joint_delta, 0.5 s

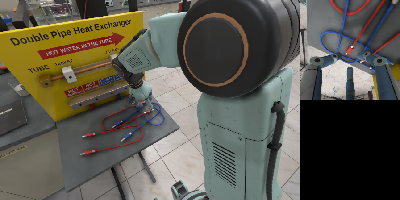R joints -4 9 107 -20 57 16, 420 -40 984, -1 -28 -96, 100 0 -1, 43, tips 0 -32 147, 25 14 147, -25 14 147. Torso joints 214. Base. Head -31 46. Camera 44 169 1462, 59 -36 -72, -52 -86 0

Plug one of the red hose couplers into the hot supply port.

R500501503499495501491t500504499i499499500m500500500 B500500500
